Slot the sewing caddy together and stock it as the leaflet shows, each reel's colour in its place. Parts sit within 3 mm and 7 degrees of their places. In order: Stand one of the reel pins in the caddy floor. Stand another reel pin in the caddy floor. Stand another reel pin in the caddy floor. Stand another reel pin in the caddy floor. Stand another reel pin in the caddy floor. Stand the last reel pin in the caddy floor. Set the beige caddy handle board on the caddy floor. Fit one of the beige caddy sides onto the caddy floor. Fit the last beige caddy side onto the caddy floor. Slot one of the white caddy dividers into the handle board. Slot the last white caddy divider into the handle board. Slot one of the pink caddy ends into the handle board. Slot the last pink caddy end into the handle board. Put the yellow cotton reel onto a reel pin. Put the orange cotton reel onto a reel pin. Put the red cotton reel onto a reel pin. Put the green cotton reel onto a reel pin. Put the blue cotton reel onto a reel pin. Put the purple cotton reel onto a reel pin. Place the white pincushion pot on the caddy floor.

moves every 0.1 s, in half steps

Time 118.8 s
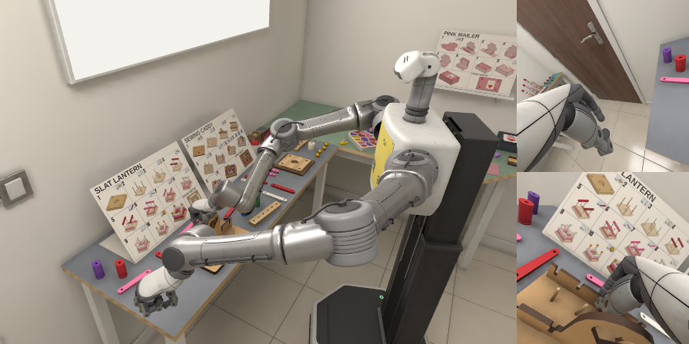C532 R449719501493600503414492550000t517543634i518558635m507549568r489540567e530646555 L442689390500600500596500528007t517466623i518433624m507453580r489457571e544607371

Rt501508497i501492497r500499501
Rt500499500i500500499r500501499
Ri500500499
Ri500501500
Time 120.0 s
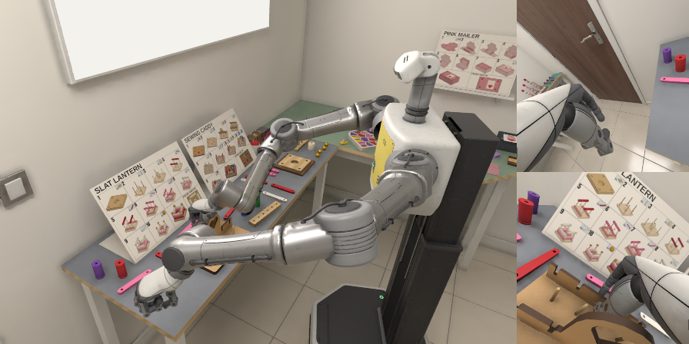C532 R449719501493600503414492550004t516536634i517566635m507547578r489543571e530646555 L442689390500600500596500528007t517466623i518433624m507453580r489457571e544607371

Rm500500502r500501501
Rm500500502
R504494501
R503478503
R503460505
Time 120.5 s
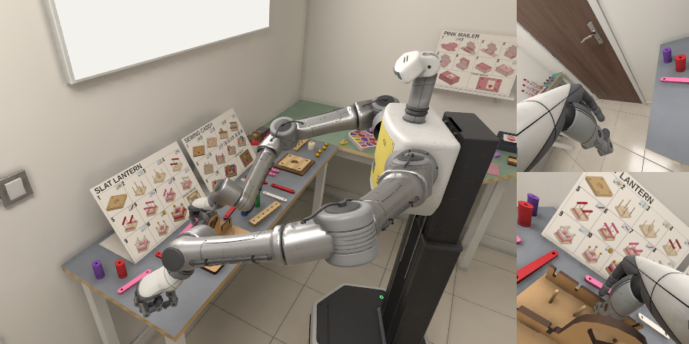C532 R449716501493600503414492550004t516536634i517566635m507547580r489544572e530645555 L442689390500600500596500528007t517466623i518433624m507453580r489457571e544607371

R509460521
R515468545499500498500
R523472570e498476576
R528474590e503472592
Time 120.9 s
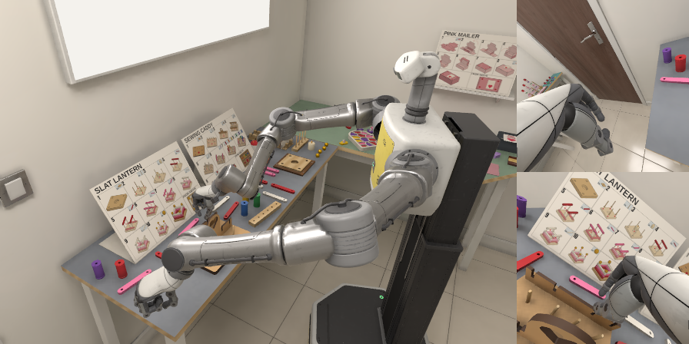C532 R452709512493600502414493550004t516536634i517566635m507547580r489544572e529640567 L442689390500600500596500528007t517466623i518433624m507453580r489457571e544607371

R532476599499500498500e509474598
R533478602
R533478602
R531480603501500496500
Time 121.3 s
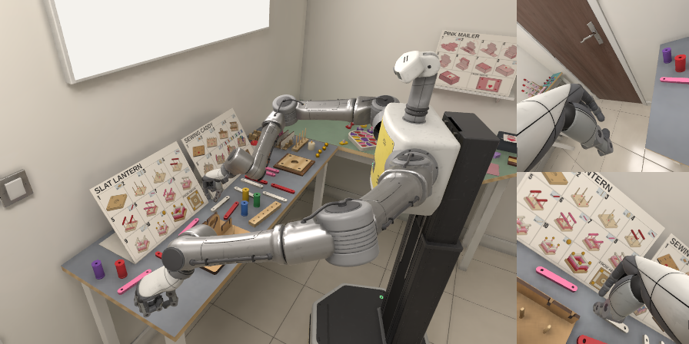C532 R459705534494600502414494550004t516536634i517566635m507547580r489544572e533635590 L442689390500600500596500528007t517466623i518433624m507453580r489457571e544607371

R532480604499500496500e534478590
R532482604e539474587
R532482604e542478582
R531484603499502496500e546480576
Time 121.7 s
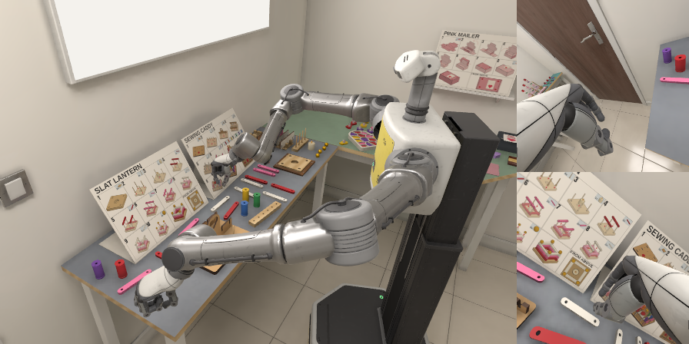C532 R466701556495600501414496550004t516536634i517566635m507547580r489544572e542630610 L442689390500600500596500528007t517466623i518433624m507453580r489457571e544607371

R531484601e547480571
R531484601e550480567
R533484602501500498500e557478567 Le495502505
R533484602e557480565
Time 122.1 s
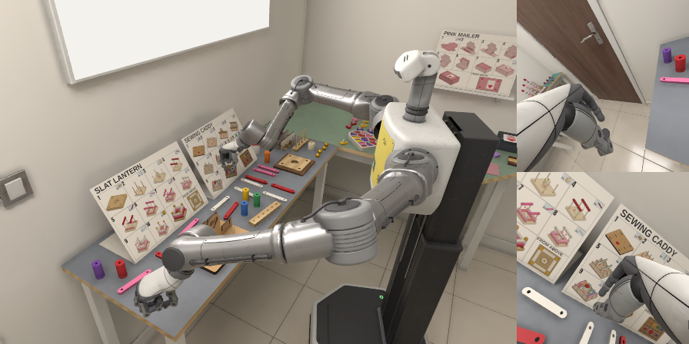C532 R473698578497600501414497551004t516536634i517566635m507547580r489544572e555625626 L442689390500600500596500528007t517466623i518433624m507453580r489457571e544607371

R532486604499500498500e563478560
R531486603499500498500
R533486602499500498500
R533488602
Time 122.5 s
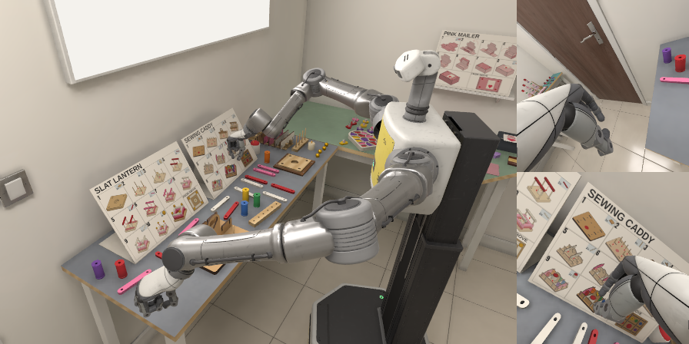C532 R479695597499600500414499551004t516536634i517566635m507547580r489544572e570620639 L442689390500600500596500528007t517466623i518433624m507453580r489457571e544606371

R531488601501500498500
R533488602e558474530
R532488604499502498500
R531488601
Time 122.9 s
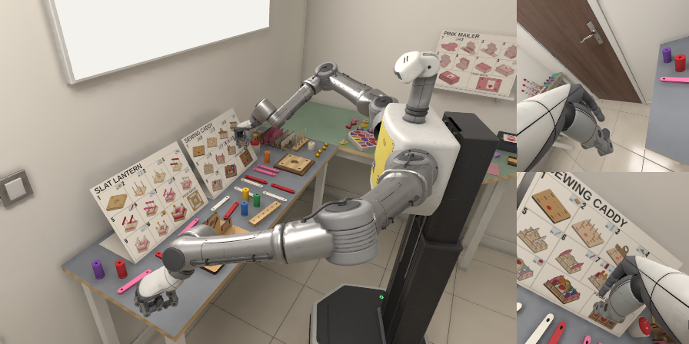C532 R485693619500600499414500551004t516536634i517566635m507547580r489544572e584615647 L442689390500600500596500528007t517466623i518433624m507453580r489457571e544607371

R531490601499500498500
R533492602
R532492604
R533494602501500498500e539484510
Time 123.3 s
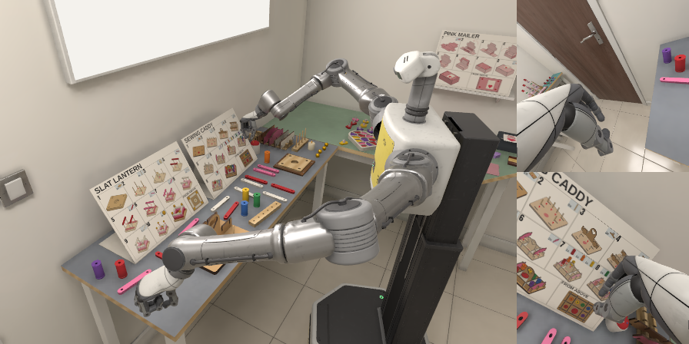C532 R493691644501600498414502551004t516536634i517566635m507547580r489544572e597612651 L442689391500600500596500528007t517466623i518433624m507453580r489457571e544607371

R533496602e533482507
R531494601
R533498602501502498500
R533498602
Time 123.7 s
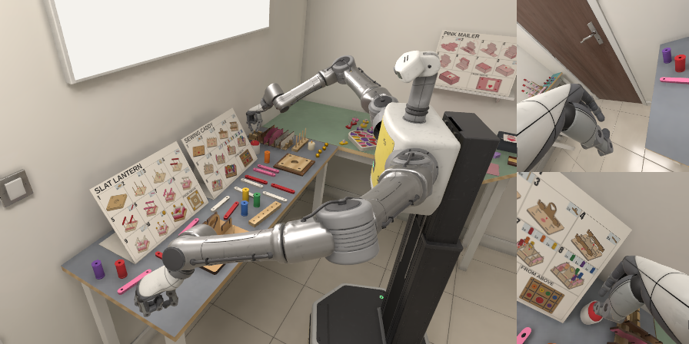C532 R500691667503600498414504551004t516536634i517566635m507547580r489544572e605609652 L442689391500600500596500528007t517466623i518433624m507453580r489457571e544607371

R532502599498500499500
R531502601
R532504599501500498500
R532510599
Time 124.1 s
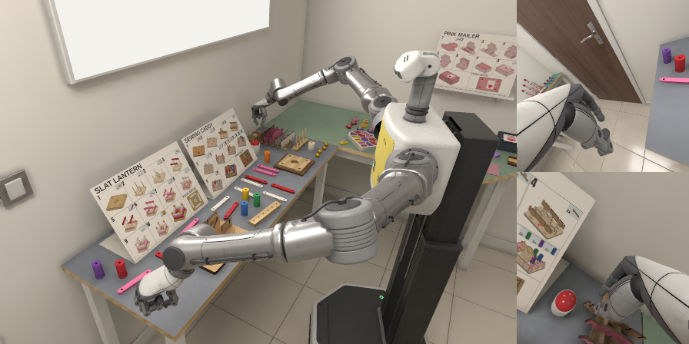C532 R507692689504600497414505551004t516536634i517566635m507547580r489544572e607610653 L442689391500600500596500528007t517466623i518433624m507453580r489457571e544607371

R532516597501500498500e478516498
R530522597e466522497
R528532590
R526544579501500498500
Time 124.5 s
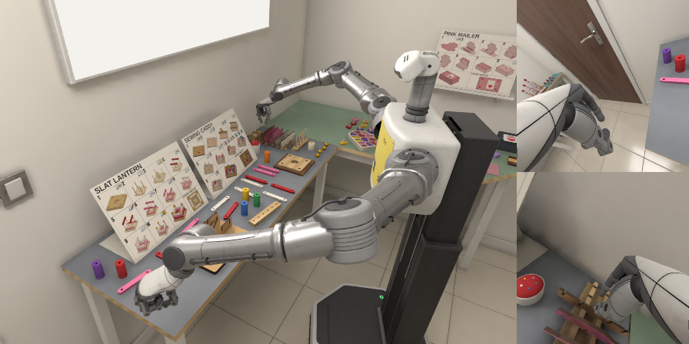C532 R512698707505600496414506551004t516536634i517566635m507547580r489544572e602614653 L442689391500600500596500528007t517466623i518433624m507453580r489457571e544607371

R519548553
R511546528
R506528510
hold
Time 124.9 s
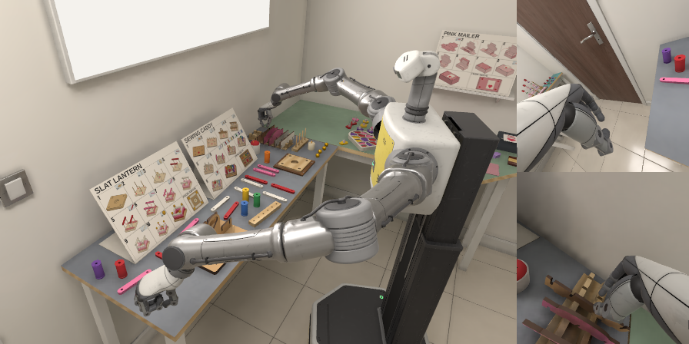C532 R515707715505600496414507551004t516536634i517566635m507547580r489544572e597623652 L442689391500600500596500528007t517466623i518433624m507453580r489457571e544607371

hold
hold
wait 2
R501498496
R502496494
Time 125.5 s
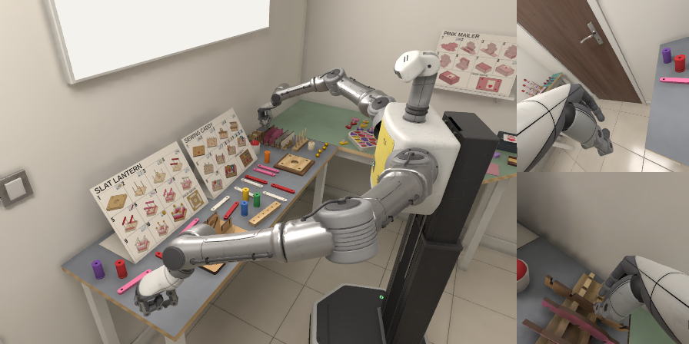C532 R515707715506600496414507551004t516536634i517566635m507547580r489544572e597623652 L442689391500600500596500528007t517466623i518433624m507453580r489457571e544607371

hold
hold
hold
R501514496
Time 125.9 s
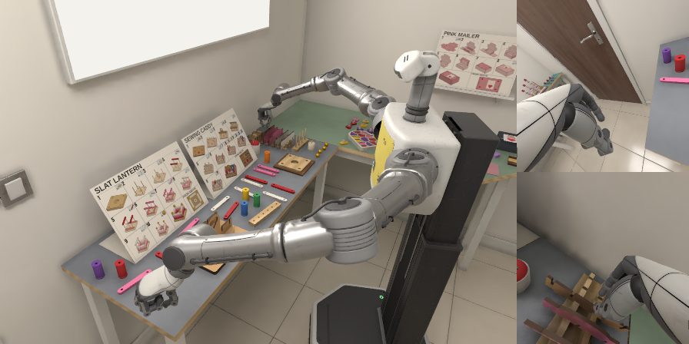C532 R515707715506600496414507551004t516536634i517566635m507547580r489544572e597623652 L442689391500600500596500528007t517466623i518433624m507453580r489457571e544607371

R501530496501500498500
R503536497
R502534499
R502530499
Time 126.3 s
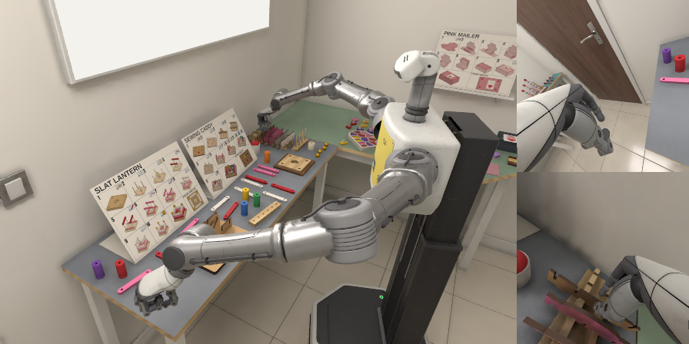C532 R515715715507600496414508551004t516536634i517566635m507547580r489544572e595627651 L442689391500600500596500528007t517466623i518433624m507453580r489457571e544607371

R505526497
R503514497
hold
hold
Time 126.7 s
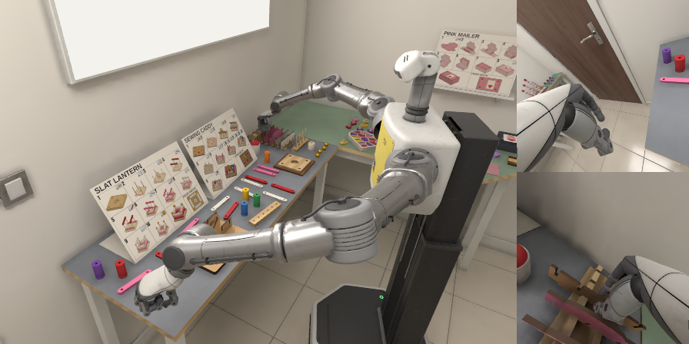C532 R515718714507600496414508551004t516536634i517566635m507547580r489544572e594630651 L442689391500600500596500528007t517466623i518433624m507453580r489457571e544607371

hold
Rt500502500i500498500
Rt500504500i500496500
hold
Rt501503500i501496500
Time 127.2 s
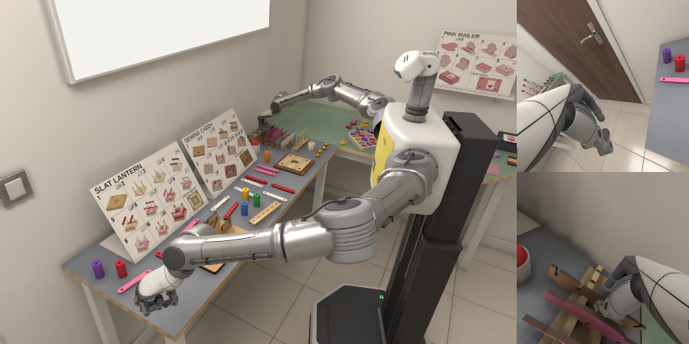C532 R515718714507600496414507551000t517539634i517562635m507547580r489544572e594630651 L442689391500600500596500528007t517466623i518433624m507453580r489457571e544607371

Rt500503500i500496500
Rt500503500i500496500
Rt500499500i500499500
Rt501511496i502488495m500500498r500500498
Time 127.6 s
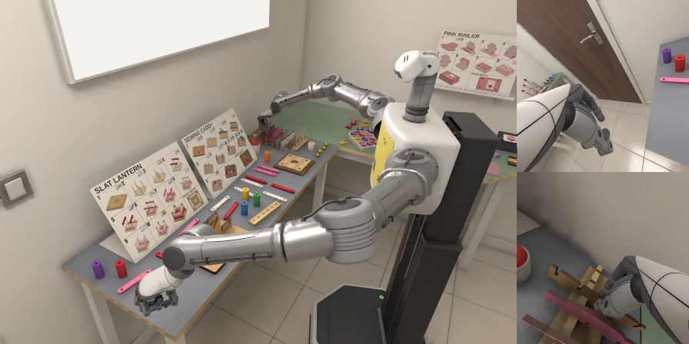C532 R515718714506600496414507551000t517540634i517560636m507547580r489544572e594630651 L442689391500600500596500528007t517466623i518433624m507453580r489457571e544607371

Rt503524490i505477489m500500497r500500497
Rt504532484i506470483m500500496r500500497
R502490499t504531485i506471484m500500496r500500497
R502476499t503531485m500500497r500500497
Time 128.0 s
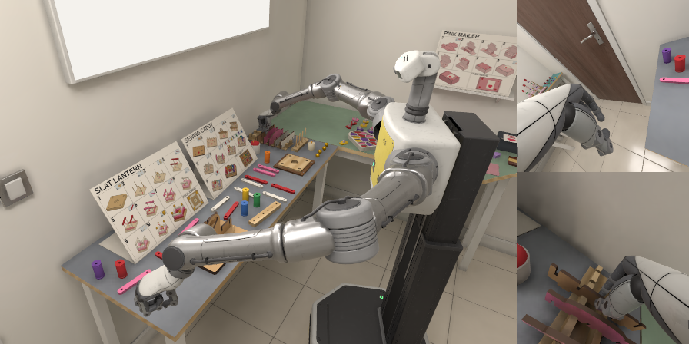C532 R515718715507600496414507551000t517542633i518558635m507547576r489544568e594630651 L442689391500600500596500528007t517466623i518433624m507453580r489457571e544607371

R503458497t503530485m500500497r500500497
R501448496t503530485m500500497r500501497e506466502 Le495502505
R503448497t503530485m500500497r500501497
R501454496t503530486m500500497r500501497
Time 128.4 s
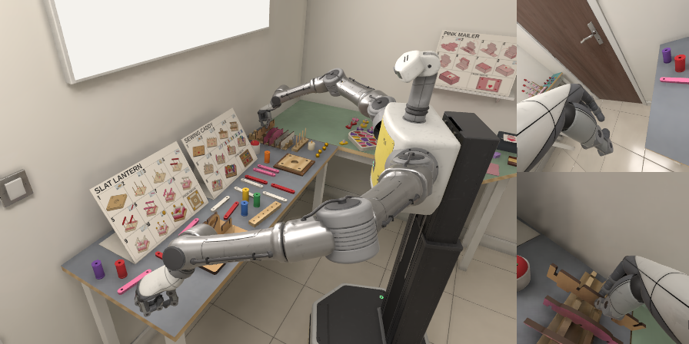C532 R515708714506600497414507551000t517542633i518558635m507547572r489545564e597623652 L442689391500600500596500528007t517466623i518433624m507453580r489457571e544607371

R501466498t503530486m500500497r500501497
Rt503530486m500501497
Rt503530485r500501498
Rt503530485m500501499r500501499
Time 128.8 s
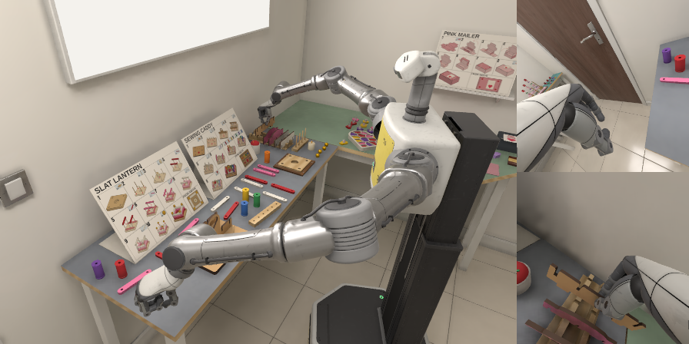C532 R515704714506600496414507551000t517542633i518558635m507548568r489546561e598621652 L442689391500600500596500528007t517466623i518433624m507453580r489457571e544607371

Rt503530485
Rr500498504
hold
Rr500498503
Rr500497503
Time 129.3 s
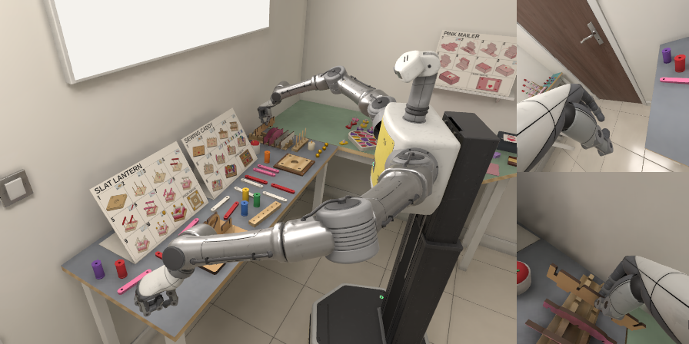C532 R515704714506600496414507551000t517542633i518558635m507548568r489544564e598621652 L442689391500600500596500528007t517466623i518433624m507453580r489457571e544607371

hold
Rr500497502
hold
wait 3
R503476482
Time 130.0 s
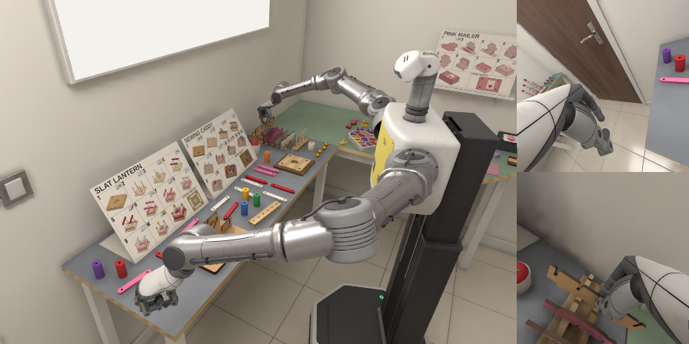C532 R515704714507600496414507551000t517542633i518558635m507548568r489540567e598621652 L442689391500600500596500528007t517466623i518433624m507453580r489457571e544607371

R502458461
R503452433501500502500
R503456410
R501464397
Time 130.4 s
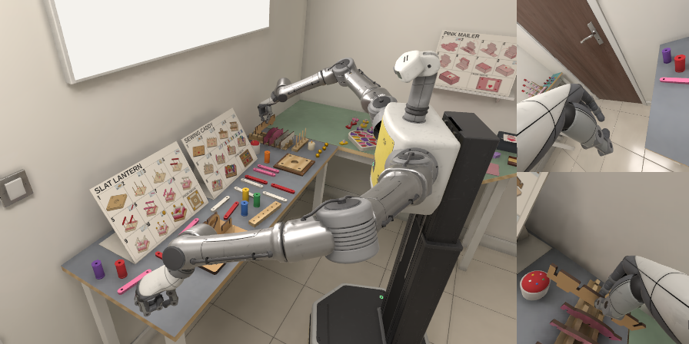C532 R515696702506600498414506551000t517542633i518558635m507548568r489540567e608611653 L442689391500600500596500528007t517466623i518433624m507453580r489457571e544607371

R498474392
R498480392499500502500
R495480393e517482498
R496484391
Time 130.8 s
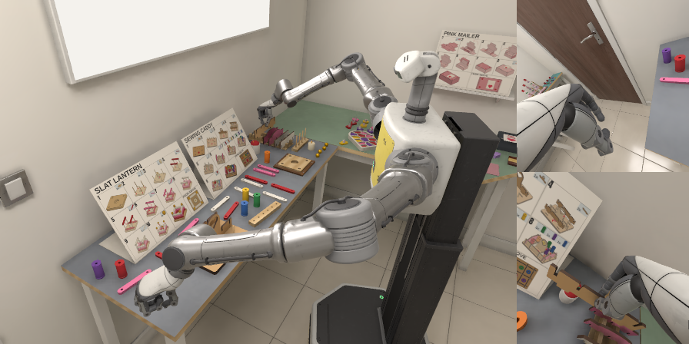C532 R513691679504600498414505551000t517542633i518558635m507548568r489540567e616606653 L442689391500600500596500528007t517466623i518433624m507453580r489457571e544607372

R496484391
R496488391
R493490393500500500500
R491490392499500502500
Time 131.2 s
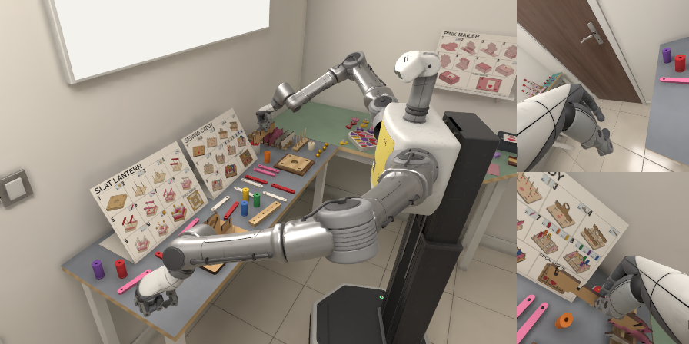C532 R512688655504600499414504551000t517542633i518558635m507548568r489540567e616605653 L442689391500600500596500528007t517466623i518433624m507453580r489457571e544607372

R491492392
R491492392e460504496
R491494392500500500500e450502493
R491494392e442510491
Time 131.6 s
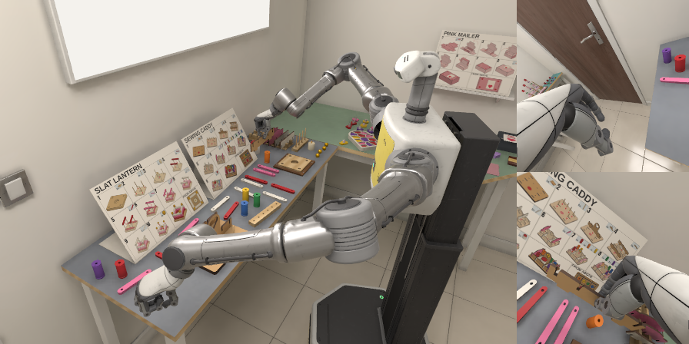C532 R509687632503600499414503551000t517542633i518558635m507548568r489540567e609606652 L442689391500600500596500528007t517466623i518433624m507453580r489457571e544607372

R491496394e439516490
R489496394499500502500e433516486
R487496393
R489498394
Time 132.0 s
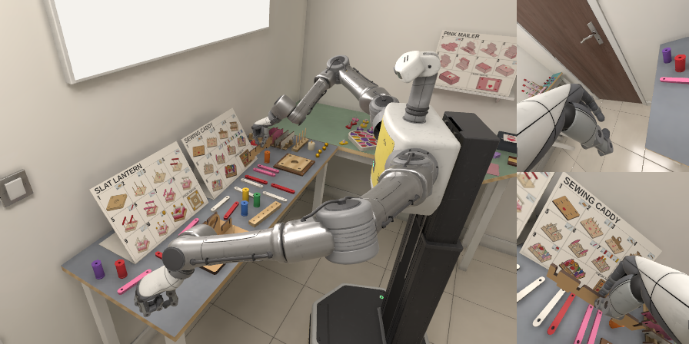C532 R506686608502600499414502552000t517542633i518558635m507548568r489540567e595609650 L442689391500600500596500528007t517466623i518433624m507453580r489457571e544607372

R488500396
R486500395500500500500e407518459
R485500395e407516454
R485502393e408518449
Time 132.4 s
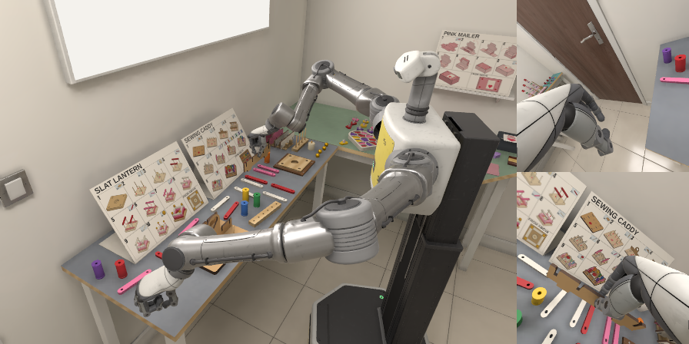C532 R503686588502600499415502552000t517542633i518558635m507548568r489540567e576613642 L442689391500600500596500528007t517466623i518433624m507453580r489457571e544607371

R486504395e409520439
R484504396501500502500e412518435
R485502395e414518427
R484506396e418520418
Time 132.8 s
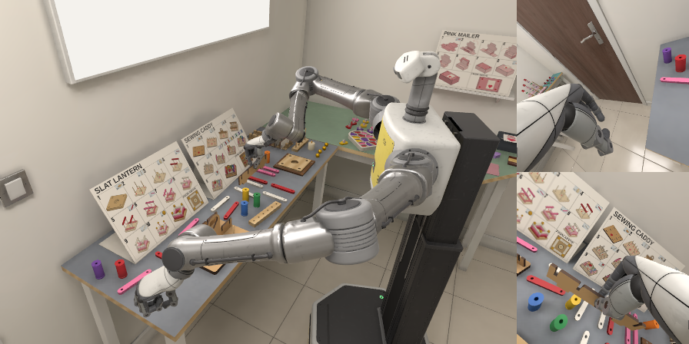C532 R499687562501600500415501552000t517542633i518558635m507548568r489540567e557617628 L442689390500600500596500528007t517466623i518433624m507453580r489457571e544607371

R482506396e425516418
R482508398499498502500e430520411 Le493512502
R482510398e439522411
R482512398499500502500e444522407
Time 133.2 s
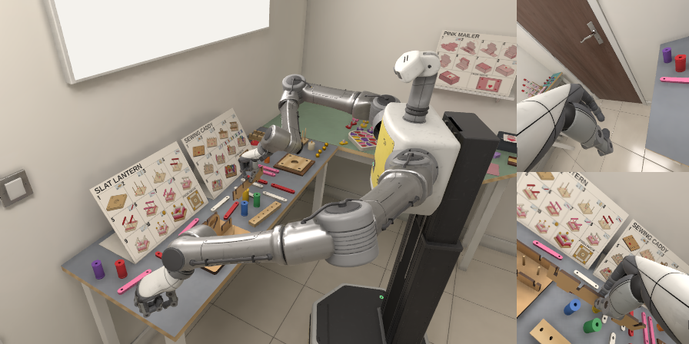C532 R494690539500600501414500551000t517542633i518558635m507548568r489540567e542621610 L442689390500600500596500528007t517466623i518433624m507453580r489457571e544608371

R480512397e450520402
R480514397499500502500e454520399
R479516399
R479522401499500502500
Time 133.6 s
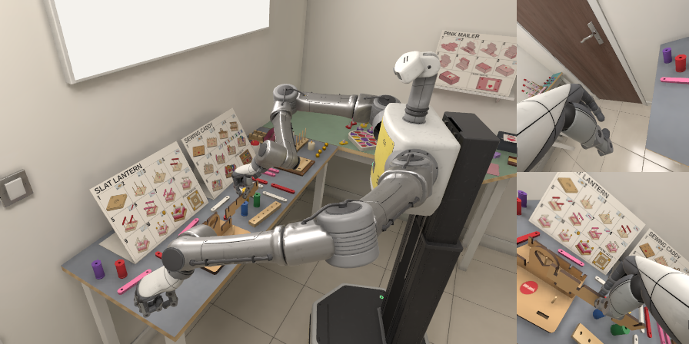C532 R489693516500600501415500552000t517542633i518558635m507548568r489540567e532625588 L442689390500600500596500528007t517466623i518433624m507453580r489457571e544608371

R476524403499500504500
R476530405e483526394
R475536406
R477546413499500504500
